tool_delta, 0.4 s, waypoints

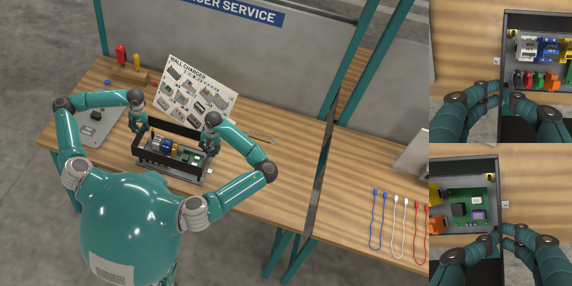R 98 1557 1054, -1 100 0, 95 1 -31, 0, tips 0 -7 144, 12 7 146, -12 7 146. L -222 1559 1157, 1 100 0, 95 -1 -31, 0, tips 0 8 144, 12 -6 146, -12 -6 146. Base. Camera 1737, 6 81 58, 100 -8 0

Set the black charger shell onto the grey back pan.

R518500503500500501500t500538469i500469480m500468479 L518500503500500501500t500462469i500533477m500532478 B500500500
